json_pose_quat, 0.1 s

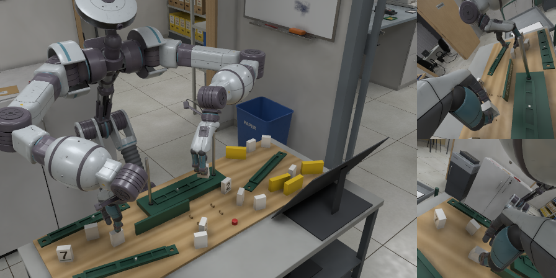R 724 -331 103, 0 0 -100, -100 -1 0, 26, tips 22 35 153, 30 81 154, 6 82 154. L 723 23 176, -4 8 -100, -64 76 8, 14, tips 21 -40 153, 29 -75 155, 5 -75 154. Base. Camera 1683 -665 988, -69 52 -51, 60 80 0
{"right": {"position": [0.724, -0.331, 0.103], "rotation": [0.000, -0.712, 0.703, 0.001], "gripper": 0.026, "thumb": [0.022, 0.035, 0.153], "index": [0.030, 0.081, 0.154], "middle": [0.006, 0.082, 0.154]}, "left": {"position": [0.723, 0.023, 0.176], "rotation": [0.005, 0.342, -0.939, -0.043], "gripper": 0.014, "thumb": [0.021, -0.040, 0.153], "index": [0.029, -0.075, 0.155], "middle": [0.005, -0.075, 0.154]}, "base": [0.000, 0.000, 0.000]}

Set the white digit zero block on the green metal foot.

{"right": {"position": [0.724, -0.331, 0.104], "rotation": [0.001, -0.711, 0.703, 0.000], "thumb": [0.021, 0.035, 0.153], "middle": [0.006, 0.083, 0.154]}, "left": {"position": [0.693, -0.012, 0.172], "rotation": [-0.007, 0.470, -0.882, -0.026], "gripper": 0.000, "thumb": [0.024, -0.062, 0.146], "index": [0.030, -0.060, 0.150], "middle": [0.006, -0.068, 0.152]}}
